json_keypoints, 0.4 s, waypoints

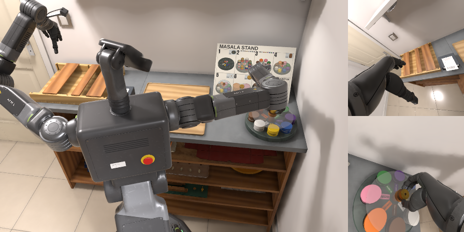R 235 -710 105, 0 0 -100, -68 -73 0, 27, tips 8 26 124, 25 67 125, 6 68 125, -10 43 56, -22 42 51. L 493 242 466, 0 0 -100, -100 2 0, 96, tips 15 12 123, 21 -106 124, 4 -106 125, -13 -107 122, -28 -104 102. Base. Camera -759 -54 1053, 74 -12 -66, -20 -98 -5
{"right": {"points": [234.7, -710.3, 224.7, 250.8, -693.5, 104.7, 218.9, -727.5, 104.7], "thumb": [8.1, 26.0, 123.8], "index": [25.5, 67.0, 125.0], "middle": [5.8, 68.3, 125.4], "ring": [-10.4, 42.7, 56.2], "little": [-22.0, 41.9, 51.1]}, "left": {"points": [492.5, 241.6, 585.8, 435.1, 242.7, 465.5, 551.1, 240.4, 466.1], "thumb": [15.1, 12.0, 123.1], "index": [21.1, -105.7, 124.2], "middle": [4.0, -106.2, 125.3], "ring": [-12.5, -106.9, 121.5], "little": [-28.1, -104.4, 102.2]}, "base": [0.0, 0.0, 0.000]}

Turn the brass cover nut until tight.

{"right": {"points": [234.9, -710.4, 224.5, 257.6, -686.5, 104.5, 212.5, -734.5, 104.5], "thumb": [14.1, 16.5, 123.9], "index": [24.5, 76.6, 125.0], "middle": [5.9, 77.9, 125.4], "ring": [-10.4, 40.5, 62.5], "little": [-21.2, 39.5, 56.3]}, "left": {"points": [492.7, 241.7, 585.6, 435.4, 242.7, 465.3, 551.3, 240.4, 465.9]}, "base": [-0.2, 0.1, 0.000]}
